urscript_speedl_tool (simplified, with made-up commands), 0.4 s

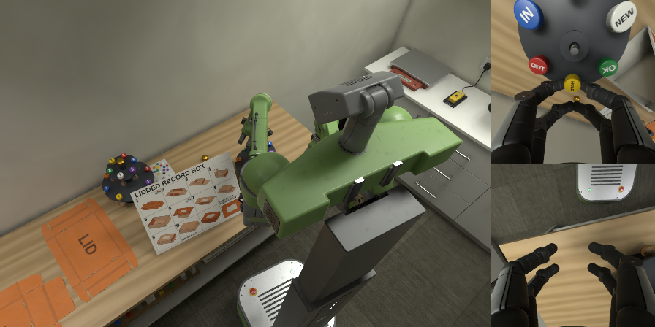R 360 1191 948, 0 100 0, -89 0 -45, 46, tips 18 -31 146, 18 31 147, -18 31 147, -18 -31 147. L 45 1117 990, -19 98 8, -39 0 -92, 16, tips 18 15 146, 18 -17 146, -18 -4 142, -18 6 143. Base. Camera 1324, 3 79 61, 100 -4 0

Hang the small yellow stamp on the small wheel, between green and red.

right: speedl(in_tool([0.000, 0.000, 0.000, 0.00, 0.00, 0.00]), a=5)
right: rq_move(162)
right: set_thumb([0.000, 0.000, 0.000])
right: set_index([0.000, 0.000, 0.000])
right: set_middle([0.000, 0.000, 0.000])
right: set_ring([0.000, 0.000, 0.000])
left: speedl(in_tool([0.000, -0.001, 0.005, 0.00, 0.00, 0.00]), a=5)
left: rq_move(252)
left: set_thumb([0.000, 0.015, 0.010])
left: set_index([-0.003, -0.020, 0.015])
left: set_middle([0.000, -0.012, 0.008])
left: set_ring([0.000, 0.014, 0.009])
set_base([0.000, 0.000, 0.000])
